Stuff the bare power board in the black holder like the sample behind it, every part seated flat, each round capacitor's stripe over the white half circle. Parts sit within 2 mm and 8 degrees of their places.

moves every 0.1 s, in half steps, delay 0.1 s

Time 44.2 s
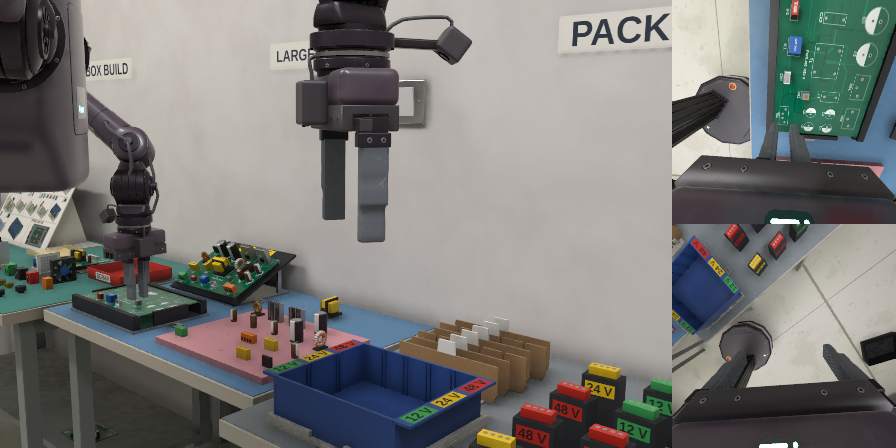C509 R506523403500600500525500403110e440433375 L407588586500600500568500573015e349470604

L589500418
L587500418
L587498418e657542517
L589498418500498500500e661536501
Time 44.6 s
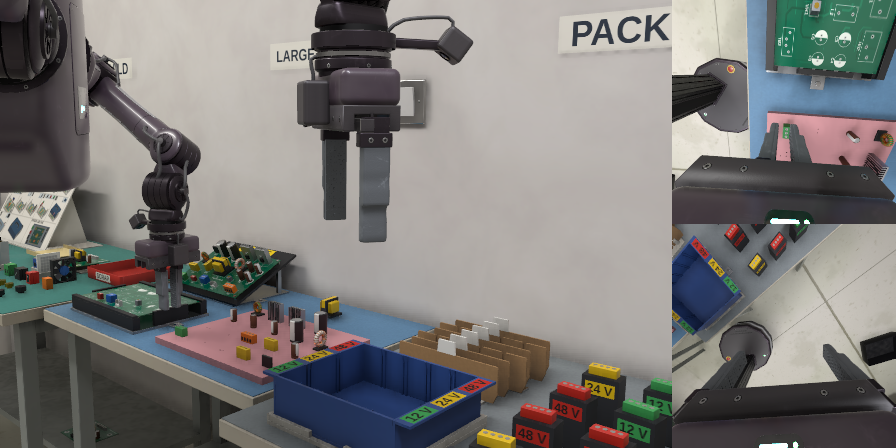C509 R507523403500600500525500403110e440433375 L427588568500600500568500573015e376481614

L589498420e656534479
L588500416e644532466
L590500417e636524452
L589498418
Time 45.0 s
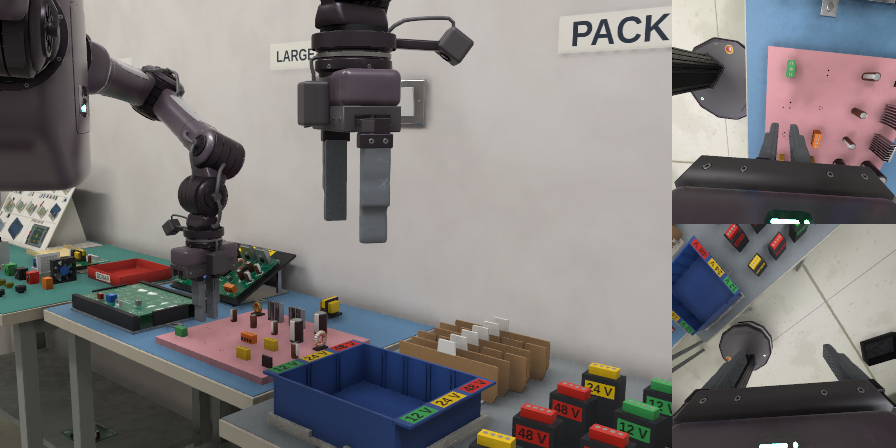C509 R507523403500600500525500403110e440433374 L447588551500600500568500574015e410489611

L587498418
L582506424500500500504
L572516433
L556522448
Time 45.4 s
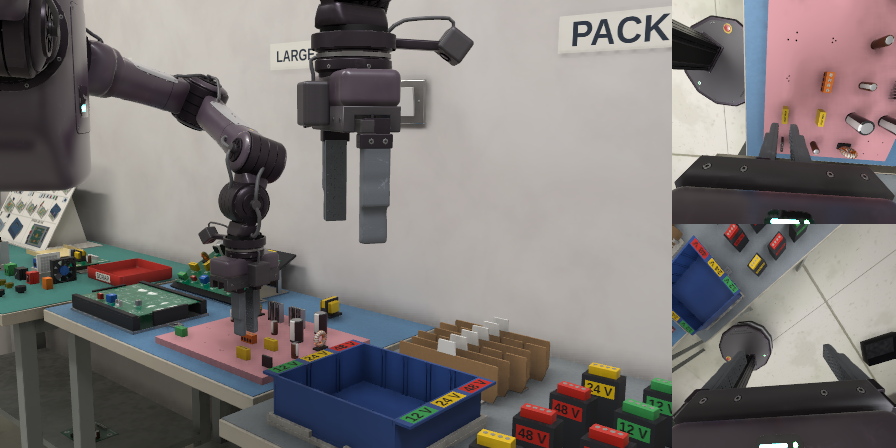C509 R507523403500600500525500403110e440433374 L465589536500600501567500574015e435493597

L536524467
L518518484
L505508494
L498500501
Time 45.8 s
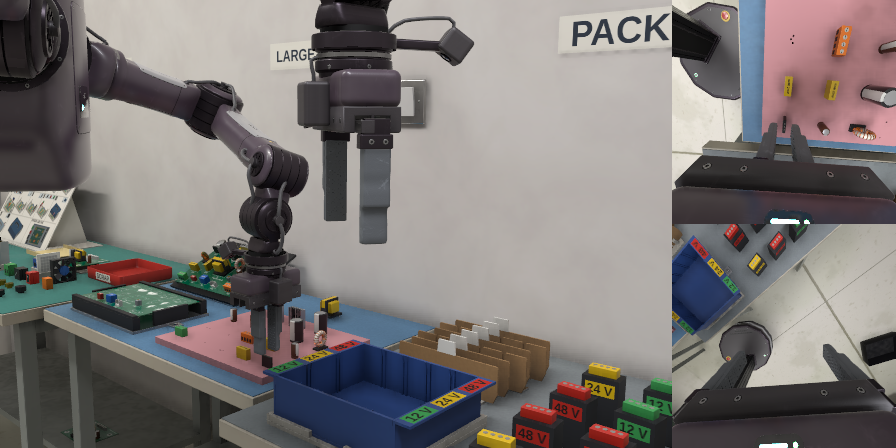C509 R507523403500600500525500403110e439433374 L474594527499600501567500574019e443497587

hold
hold
hold
hold
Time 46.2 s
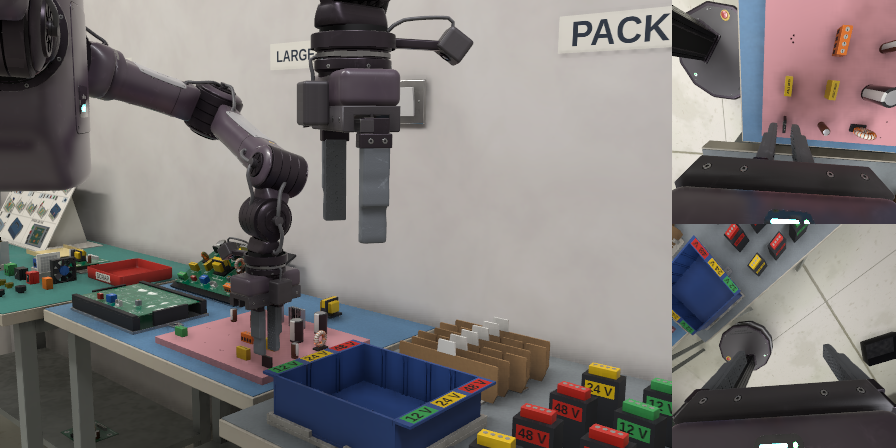C509 R507523403500600500525500403110e439433374 L474594527500600501567500574019e443497587

hold
hold
hold
L497500503
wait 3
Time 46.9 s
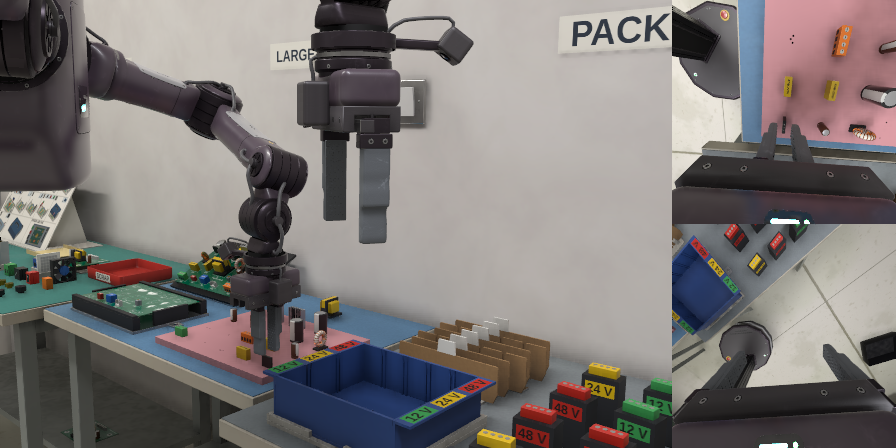C509 R507523403500600500525500403110e439433374 L474594527500600501567500574019e443497588

L499512502
L499526502
L498526501e503506495
L498516501498500501481
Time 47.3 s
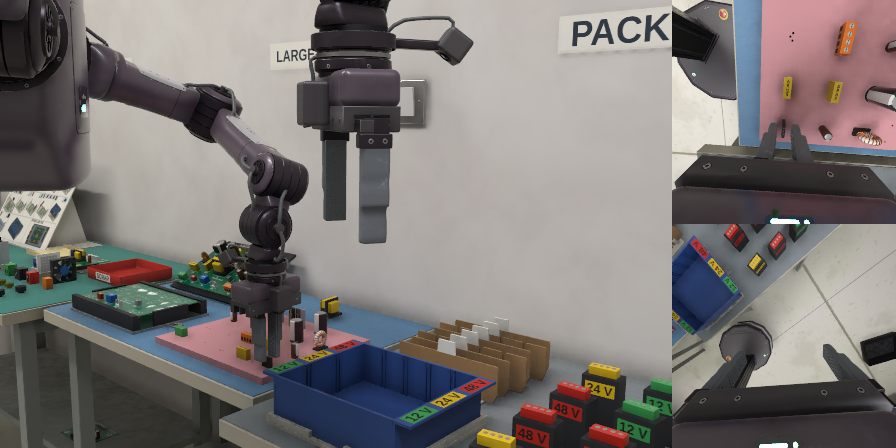C509 R507523403500600500525500403110e439433374 L474598528500600501567500574019e443499587

L499506502
L496502501
hold
hold
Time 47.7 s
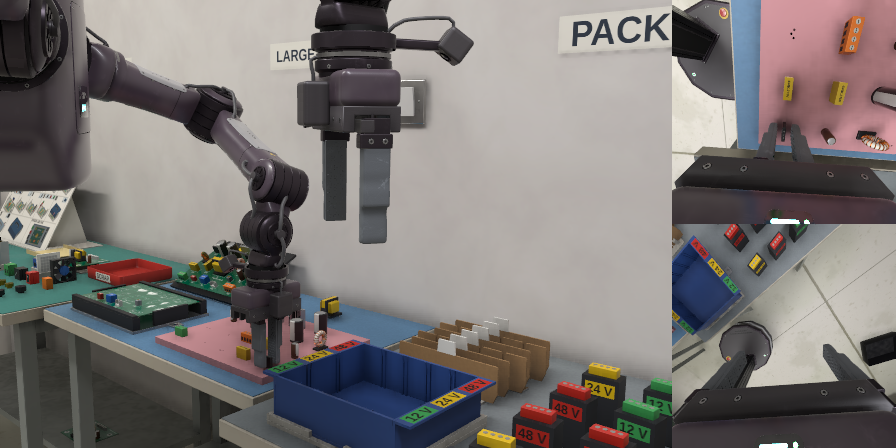C509 R507523403500600500525500403110e439433374 L474599528499600500567501574017e443499587

hold
hold
hold
L499496502
L499482502
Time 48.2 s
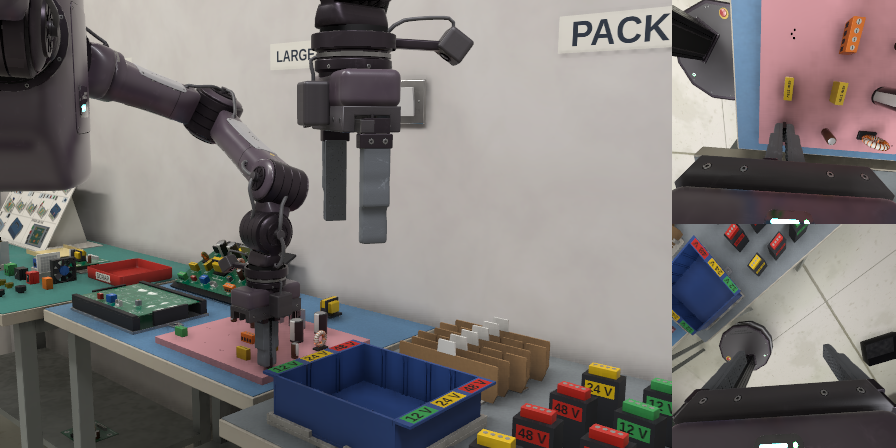C509 R507523403500600500525500403110e439433374 L474599527499600500568501574004e443499587

L495466506
L484456517
L471454536
L457470558
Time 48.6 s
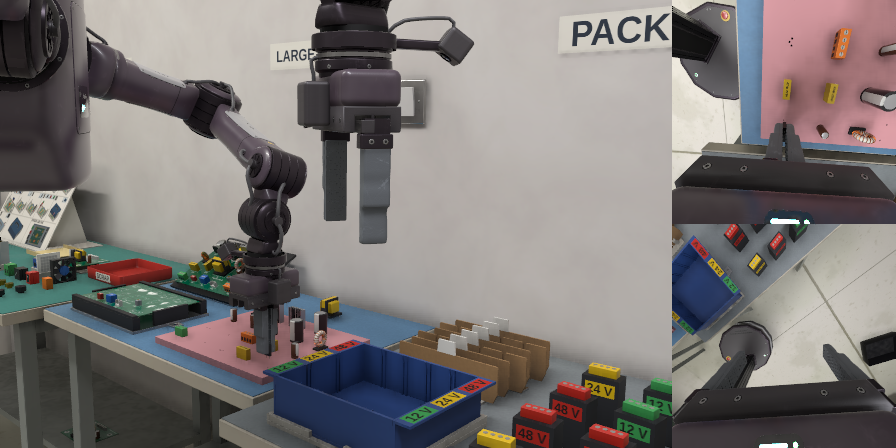C509 R507523403500600500525500403110e439433374 L473593529500600500568500574004e441496590

L441490578500500500500
L431498591e415478566
L426500597e402474564
L426500597e390476557
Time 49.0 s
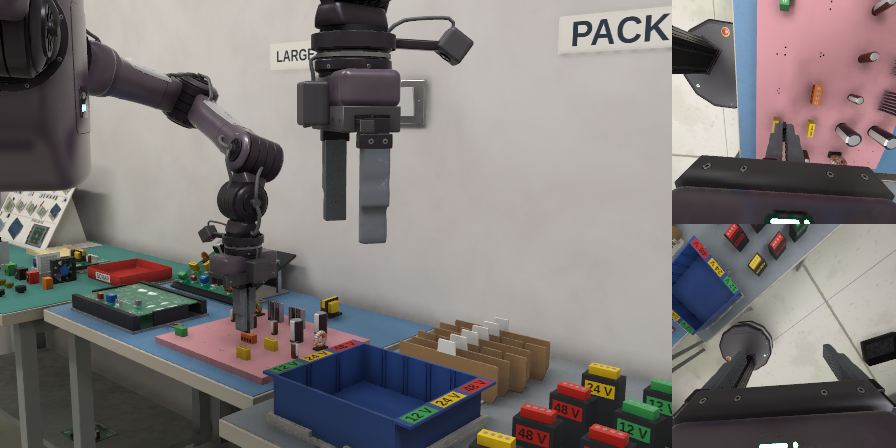C509 R507523403500600500525500403110e439433374 L461589545500600500568500574004e426491603

L426500597e382476547
L425500599e373472537
L425500599
L425500599
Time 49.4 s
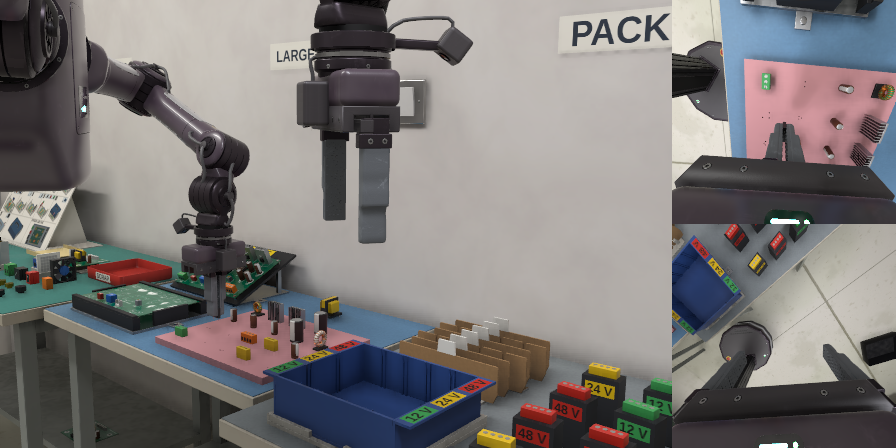C509 R506523403500600500525500403110e440433374 L445589566500600500568500574004e399485614

L427500598
L427500598502500499500
L427500598
L426498597
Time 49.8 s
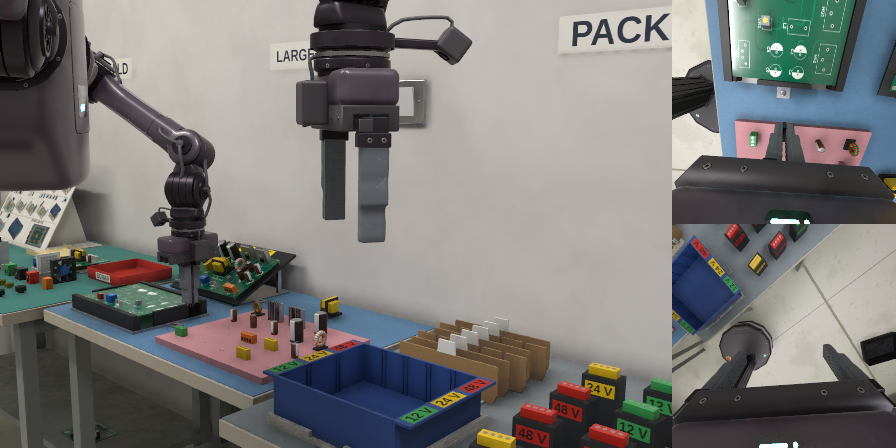C509 R506523403500600500525500403110e440433374 L429589588500600500568500574004e372479613

L426498597e421478471
L426500597e435484471
L428500596e451486475
L426500597e460486478
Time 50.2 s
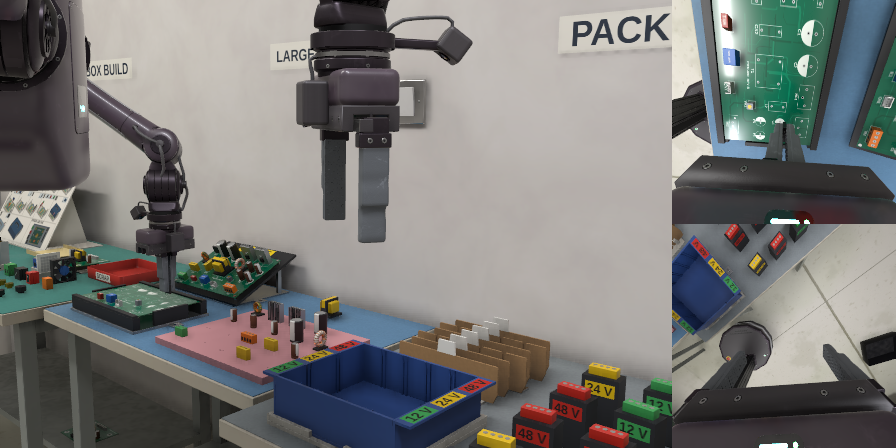C509 R506523403500600500525500403110e440433374 L412589609500600500568500574004e354474607

L428498596
L431500591
L437500583
L451502562
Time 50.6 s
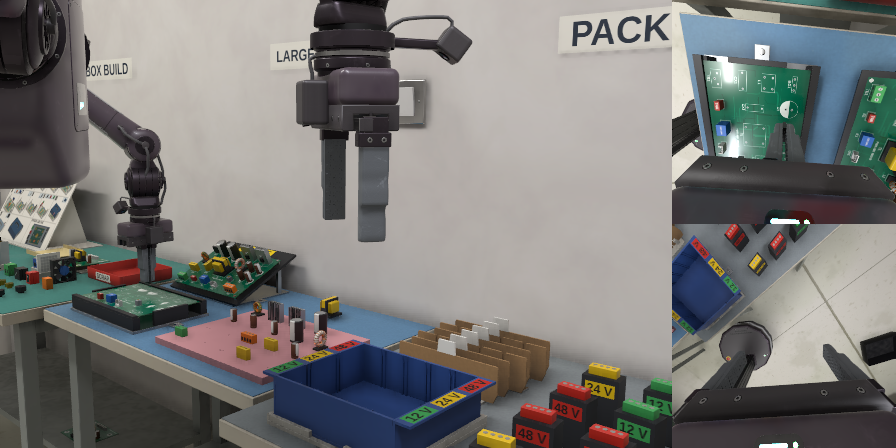C509 R506523403500600500525500403110e440432374 L398589628500600500568500574004e348471603

L466508541
L483512520
L495512506
L500508500
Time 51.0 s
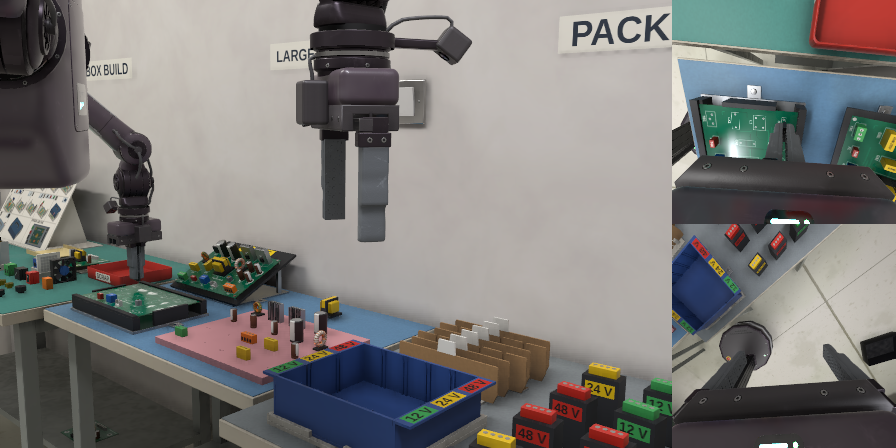C509 R506523403500600500525500403110e440432374 L388591641500600500568500574004e349470604

hold
hold
hold
hold
L499498496
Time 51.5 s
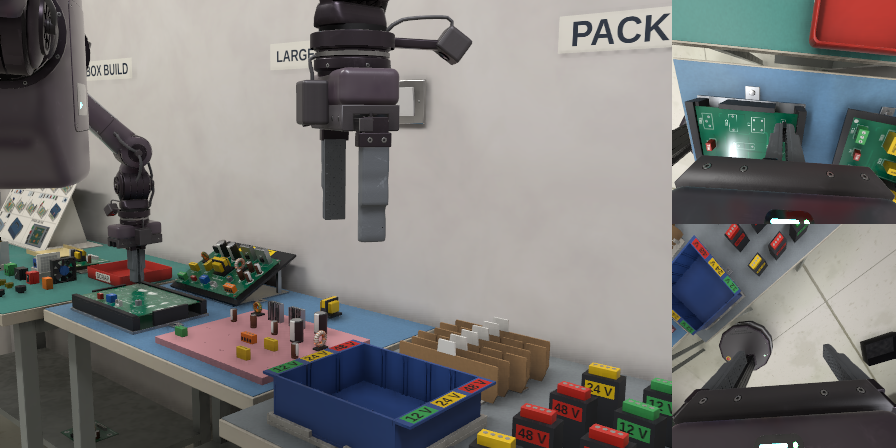C509 R506523403500600500525500403110e440432374 L388592641500600500568500574004e350471604

L498498494
hold
L499498496
L499498498
hold
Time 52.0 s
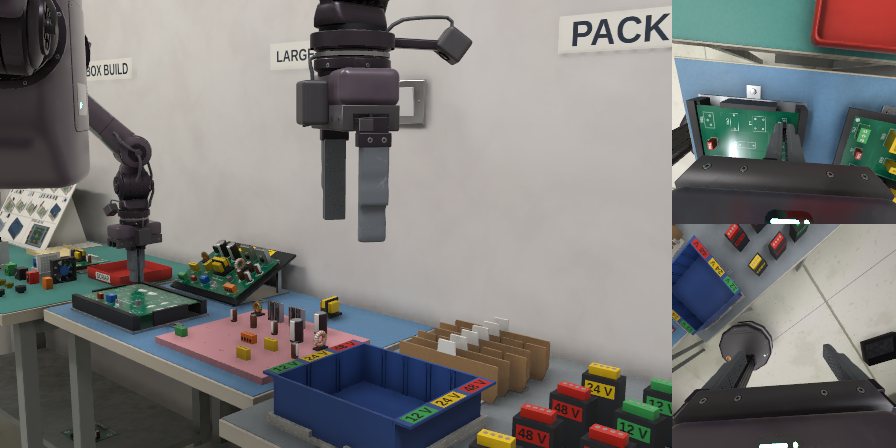C509 R506523403500600500525500403110e440432374 L388592640500600500568500574004e349471604

hold
L499502498
L499506498
L496504499e500508500
L494502502
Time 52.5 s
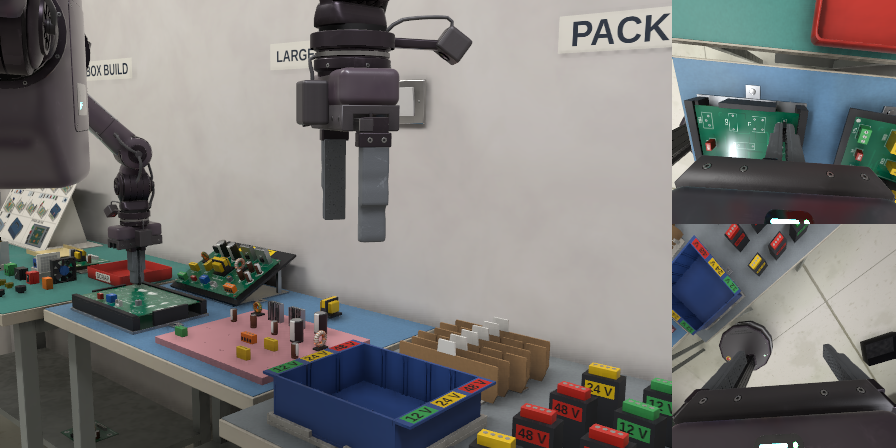C509 R506523403500600500525500403110e440432374 L389593640500600500568500574004e350471604

L494506502
L498508499
L500508500
L500502500
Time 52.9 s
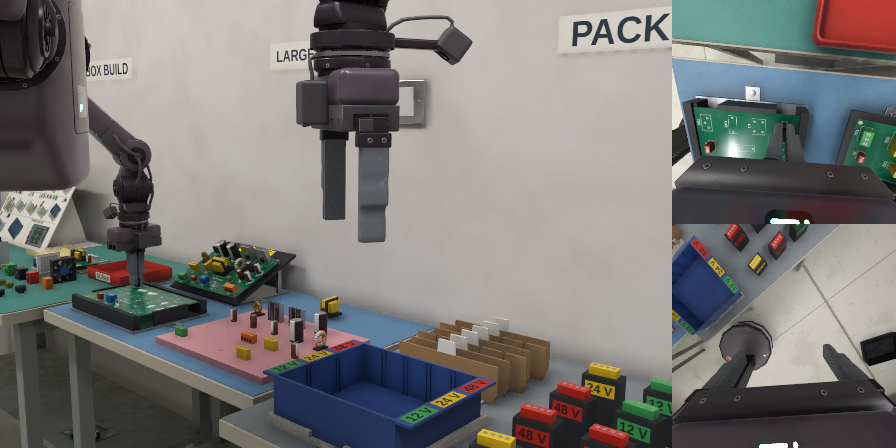C509 R506523403500600500525500403110e440433375 L388594640500600500568500574004e350472604

hold
hold
L499500498499500498510
L499500498499500498508
hold
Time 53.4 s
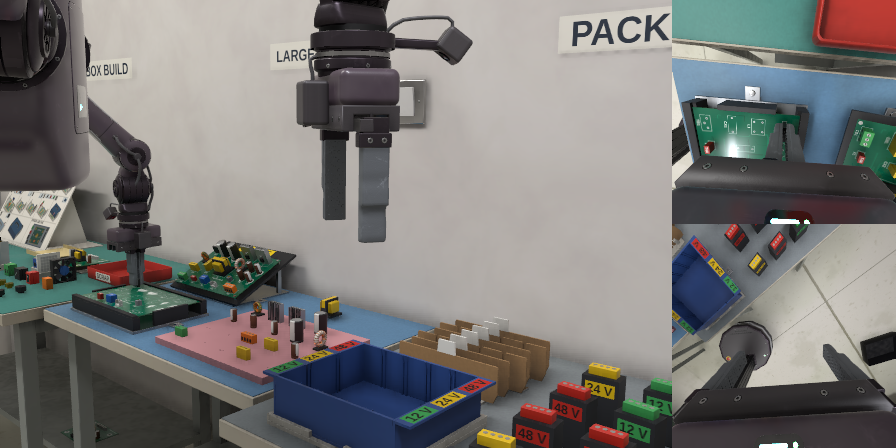C509 R506523403500600500525500403110e440432375 L388594640500600500567500574004e350472604

hold
hold
hold
L498496499
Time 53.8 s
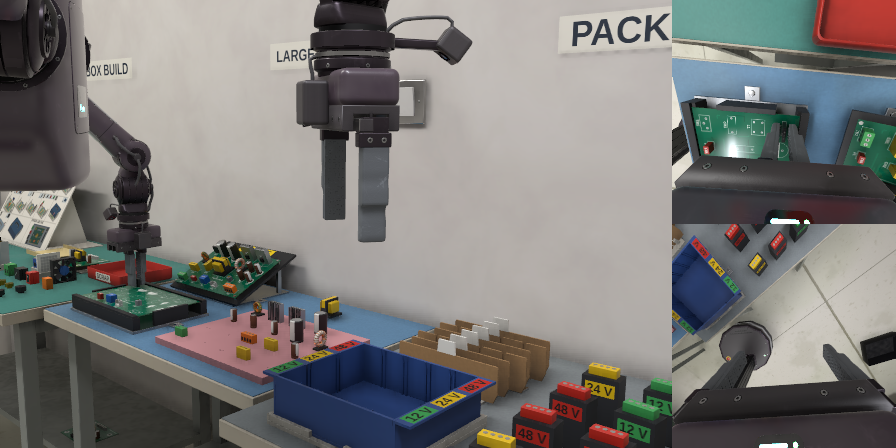C509 R506523403500600500525500403110e440433375 L388595640500600500567500574012e350472604

L499484498
L501470496
L510466485
L525468470
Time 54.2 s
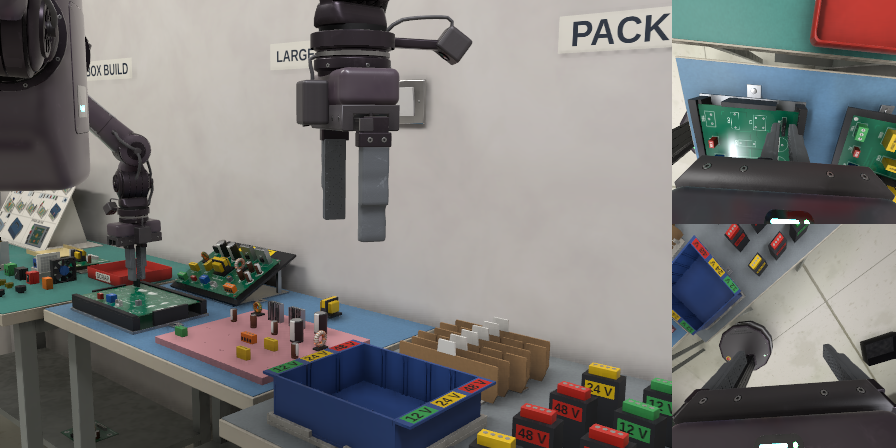C509 R506523403500600500525500403110e440432375 L389590640500600500567500574012e348471603

L546480449
L563492430
L573498416e518516513
L578500411e533520520
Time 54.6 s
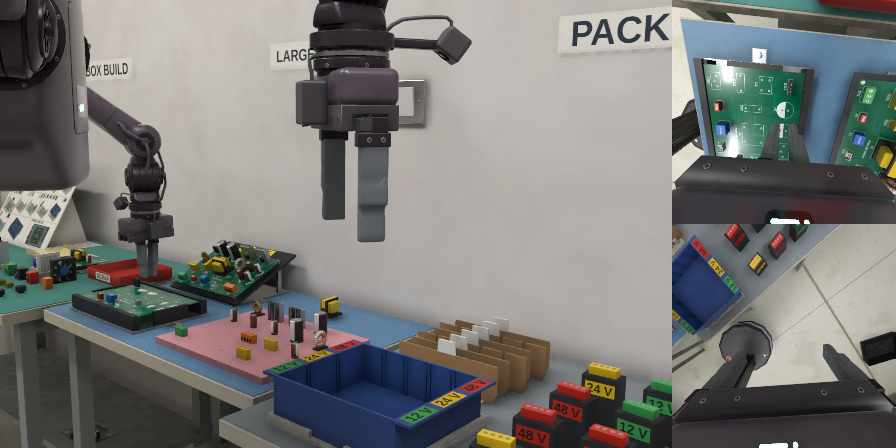C509 R506523403500600500525500403110e440432375 L400587628500600500568500574012e348470603

L582500409e545520526
L579500408
L582496409500500500500
L579498408
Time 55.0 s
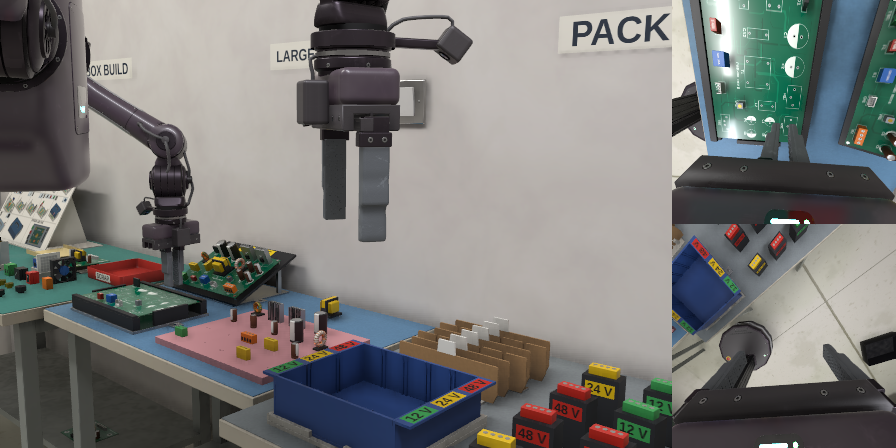C509 R506523403500600500525500403110e440433375 L419587608500600500567500574012e356474608

L579500408
L579500408
L580498410
L580498410e621522506
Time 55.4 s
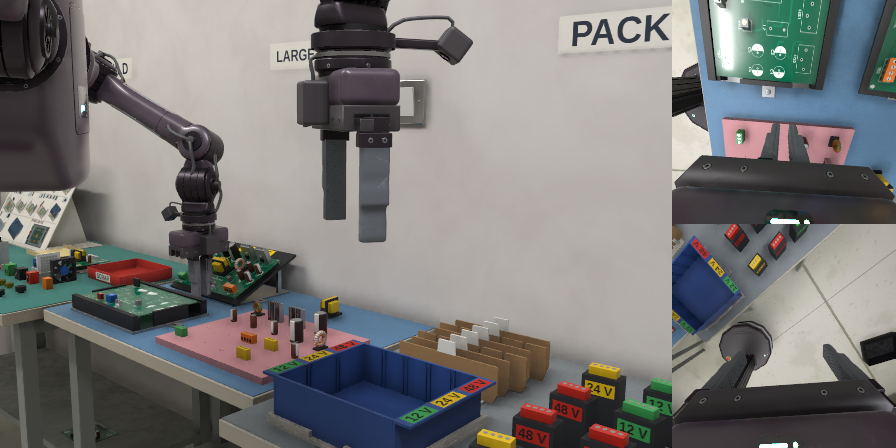C509 R507523403500600500525500403110e440433375 L437587588500600500568500574012e376480614

L580498410
L581498412
L579500408
L580500410500500500512
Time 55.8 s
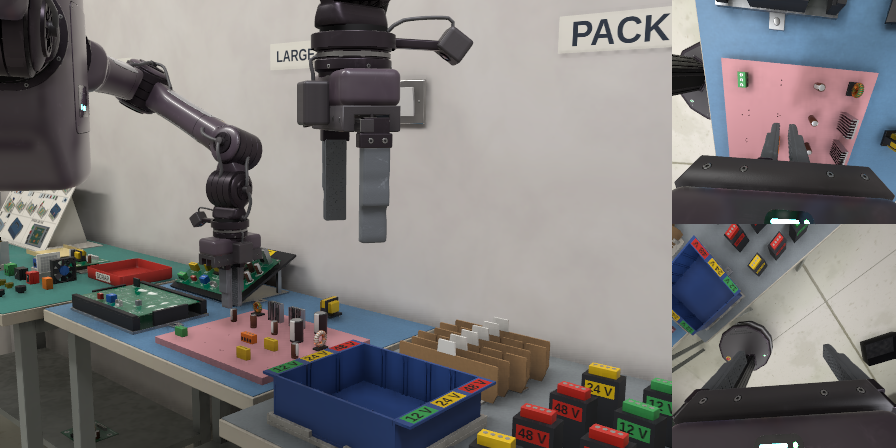C509 R507523403500600500525500403110e440432374 L456587568500600500568500574012e403485613

L572512419
L560526428e591524448
L543528448e563520459
L526524469e534514475
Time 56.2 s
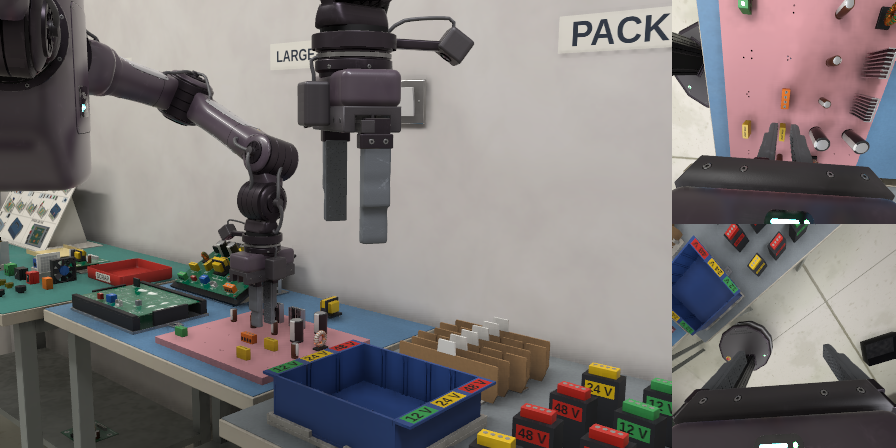C509 R507523403500600500525500403110e440433374 L471591551499600501568500574023e426491603

L509514489e517508487
L501504498
hold
hold
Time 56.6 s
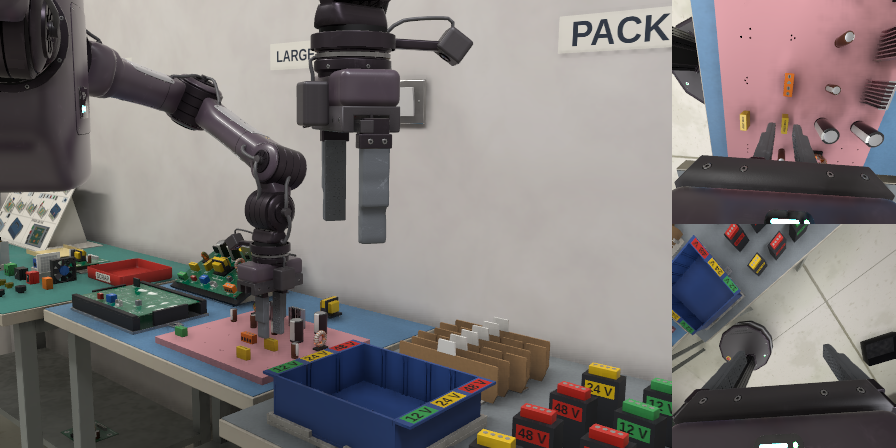C509 R506523403500600500525500403110e439433374 L474594548500600501568500574024e431493599

hold
hold
L497500505
hold
hold
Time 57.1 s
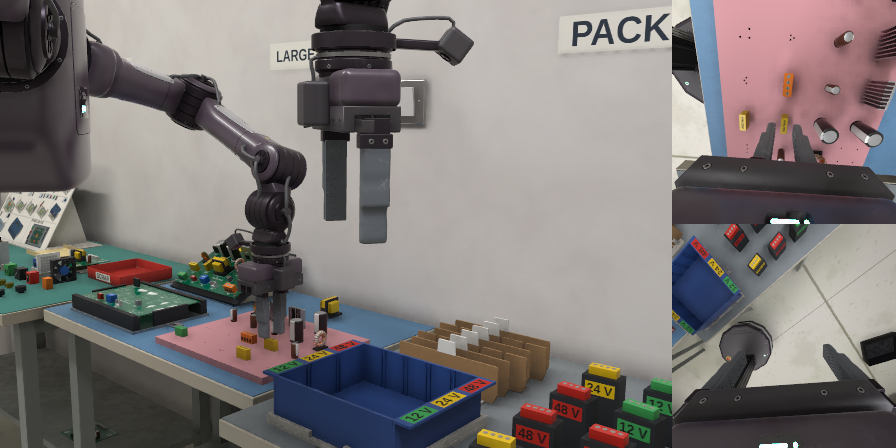C509 R507523403500600500525500403110e439433374 L474594549500600501568500574024e431493600

L497498503
hold
hold
L498514501
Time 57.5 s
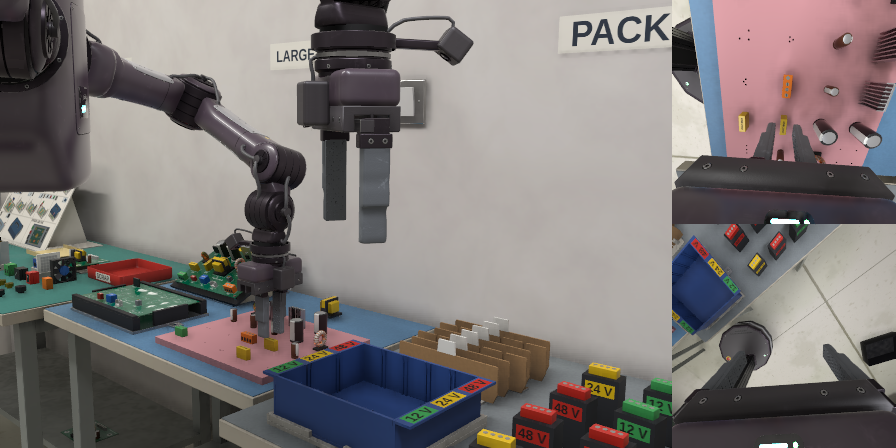C509 R507523403500600500525500403110e439433374 L474594549500600501568500574024e431493600

L498528501
L496526501
L498516501499500498483
L498508501
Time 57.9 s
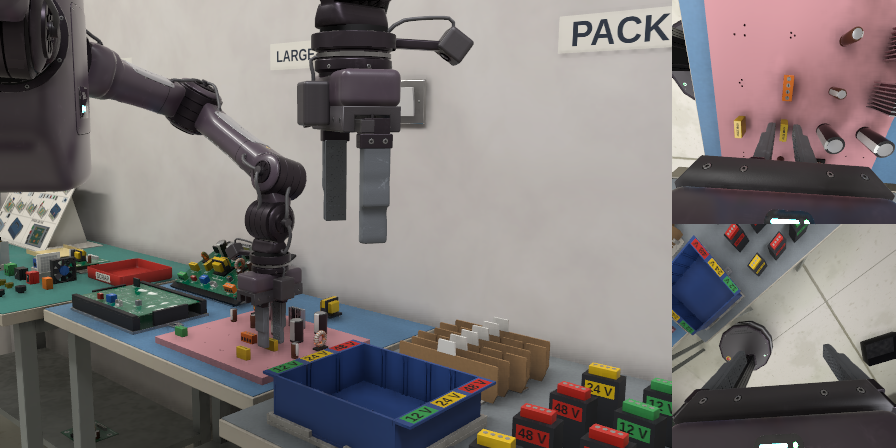C509 R507523403500600500525500403110e439433374 L474599549500600500568500574024e431495599

hold
hold
hold
hold
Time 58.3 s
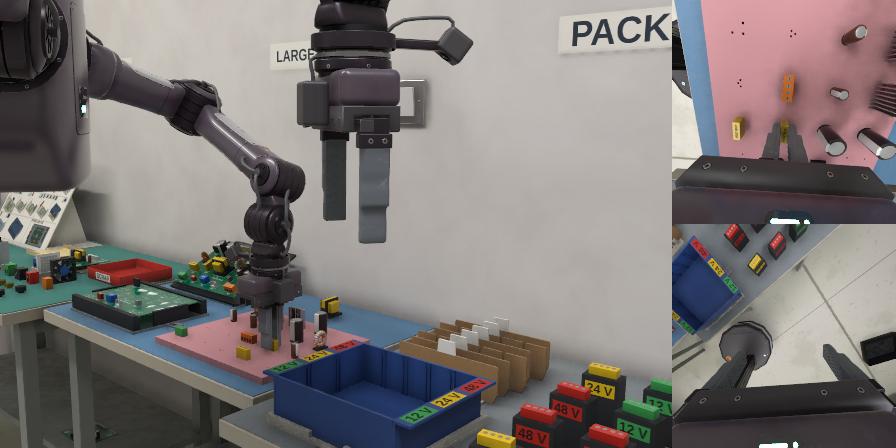C509 R507523403500600500525500403110e439433374 L474599549500600500568499574009e431496599

L498496501
L498482501500500500497
L495466504500500500497
L482452516500500500497
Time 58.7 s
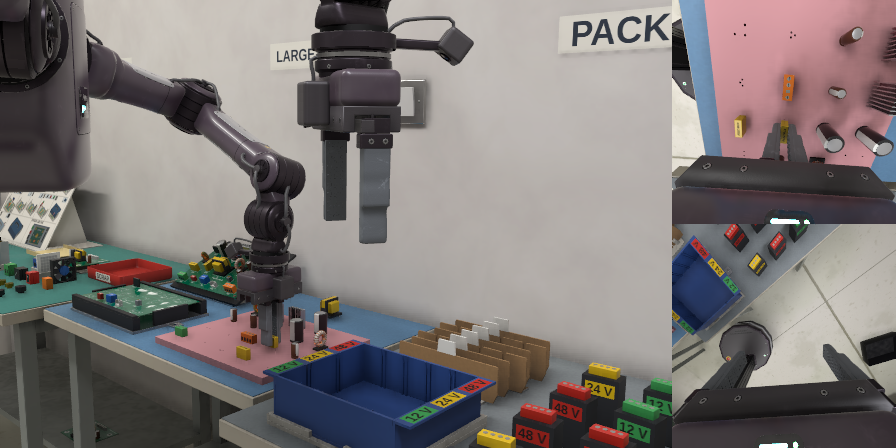C509 R507523403500600500525500403110e439433374 L474597549500600500568500574009e431495599

L465446529500500500497
L443464546500500500497
L424486560498500501497e421474544
L410498570498500501497
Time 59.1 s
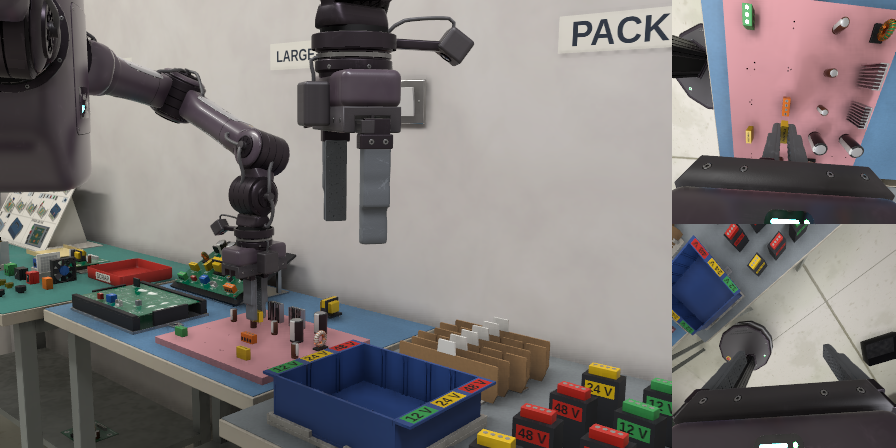C509 R507523403500600500525500403110e439433374 L464588557500600500568500574009e422490606

L405500576500500500497
L403502576500500500497
L404500578500500500497
L403500576501500502497
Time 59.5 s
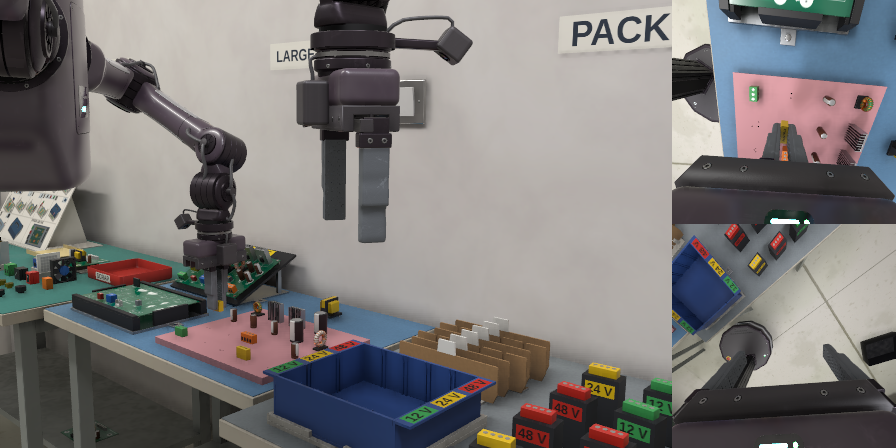C509 R506523403500600500525500403110e440433374 L444588573500600500568500574009e396485614

L403500576500500500497
L403500576500500500497
L403498576500500500497
L403498576502500499497e397468461
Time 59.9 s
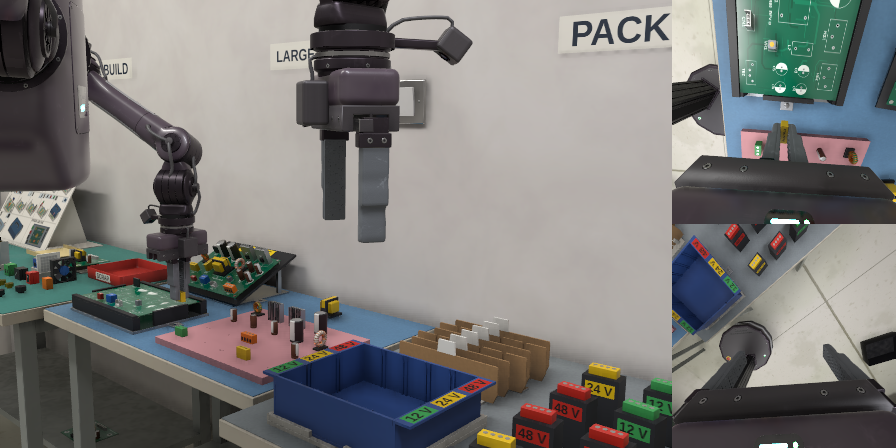C509 R506523403500600500525500403110e440433374 L422588590500600500568500574009e368478612

L405500576502500499497e412470457
L405500576500500500497e424468455
L405500576500500500497e440474457
L405500576500500500497
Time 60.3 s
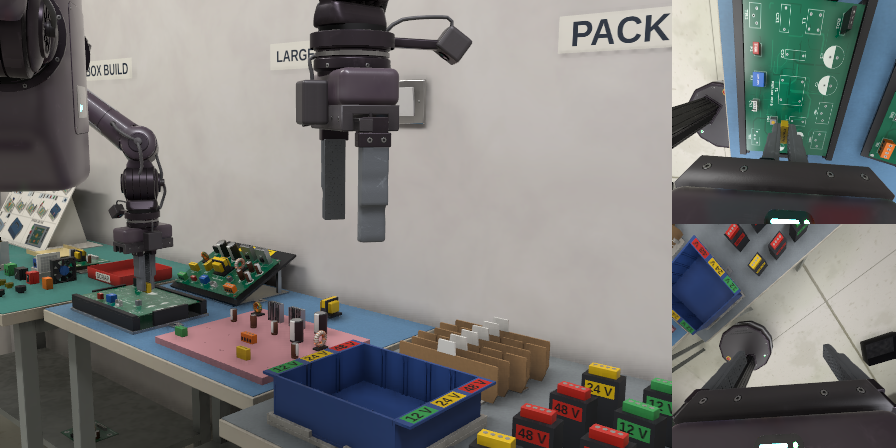C509 R506523403500600500525500403110e440433375 L401588606500600500567500574009e347470602

L405500574501500502497
L415506566
L427514557502500499500e486494487
L447518540
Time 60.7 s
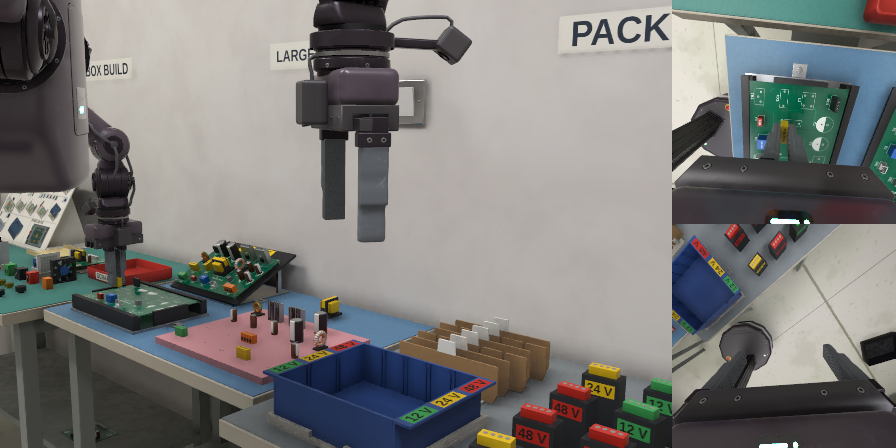C509 R506523403500600500525500403110e440433375 L382589622500600500567500574009e339465596

L469516524
L486510510
L494502502500500500500
hold
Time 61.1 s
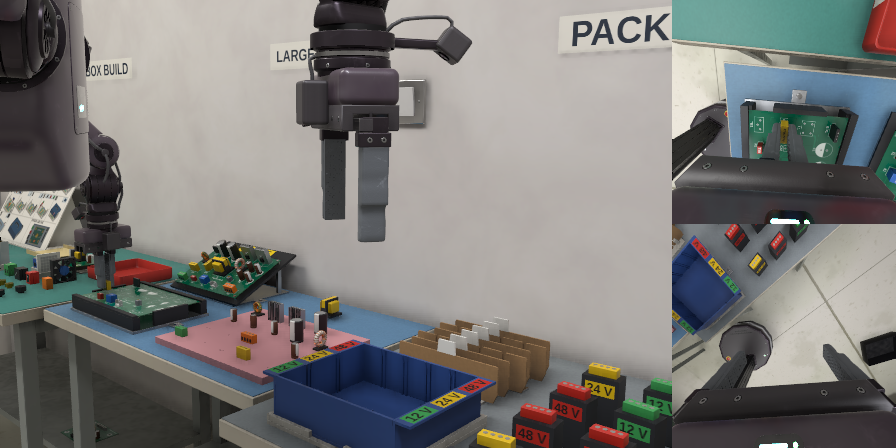C509 R506523403500600500525500403110e440433375 L375592627500600500567500574009e339465595

L499498498
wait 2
L501500498
L501500496
hold
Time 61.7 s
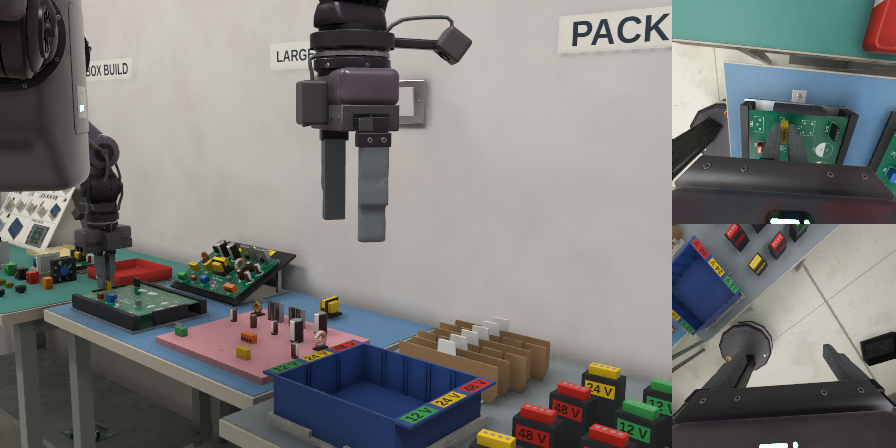C509 R506523403500600500525500403110e440433375 L376592626500600500568500574009e339465595

hold
hold
L499502498
L499506498
L496504501
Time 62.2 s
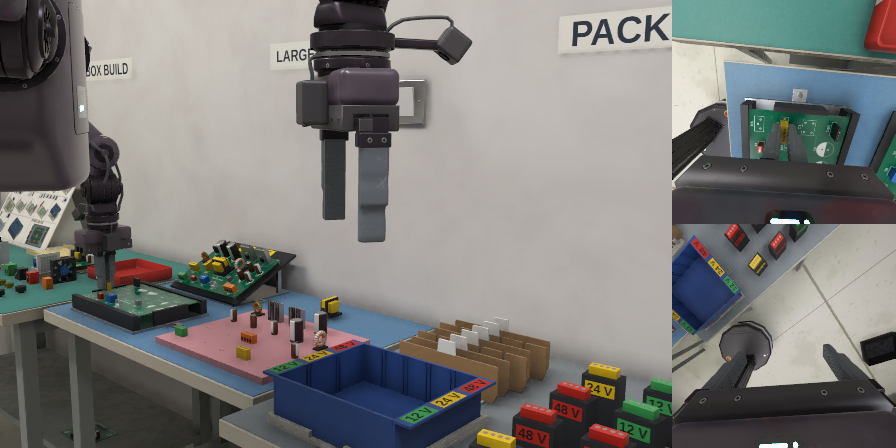C509 R506523403500600500525500403110e440433375 L376593626500600500568500574009e339465595

L494502502
L496506499
L498508499
hold
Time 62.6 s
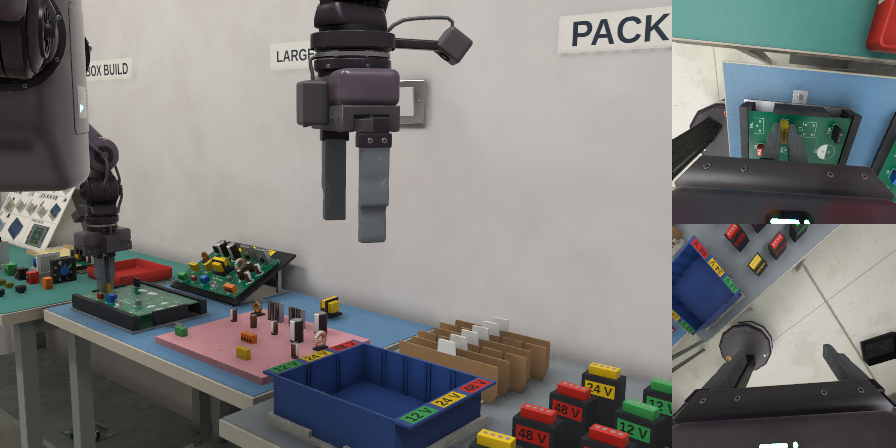C509 R506523403500600500525500403110e440433375 L375594626500600500568500574009e340466596

hold
L498500499500500500510
L498500499500500500508
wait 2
L500496500
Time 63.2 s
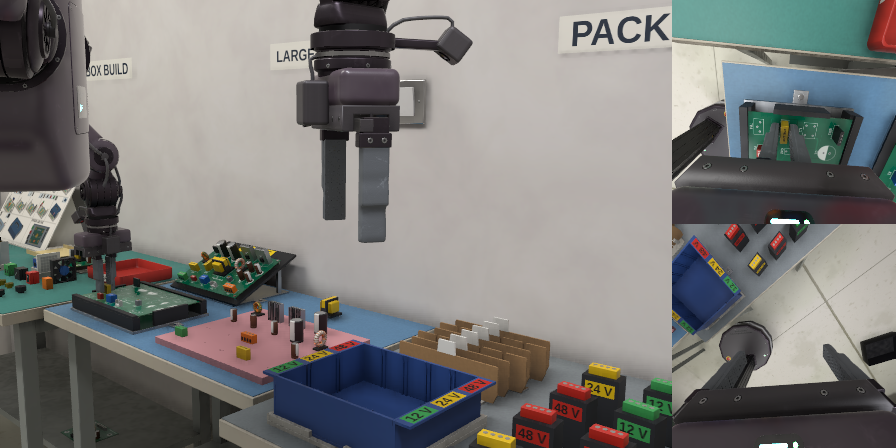C509 R506523403500600500525500403110e440433375 L375594626500600500568500574019e340466596

L502484499
L503470495
L511466482
L526470467
